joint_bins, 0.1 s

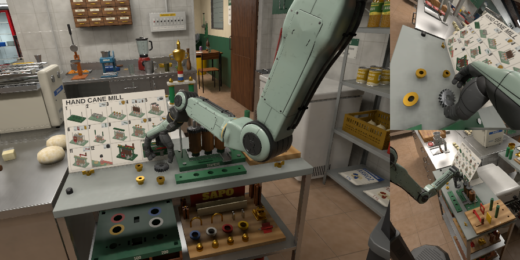R joints 5 14 86 17 -67 -29, 659 23 29, -1 0 -100, 93 38 -1, 65, tips 19 14 149, 31 98 150, 8 99 150, -13 48 79. Torso joints 834. Camera -122 492 515, 71 -59 -39, -66 -75 -5

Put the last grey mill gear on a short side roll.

128 128 125 128 131 127 145 128 128 128 128 128 128 128 128 128 128 128 128 128
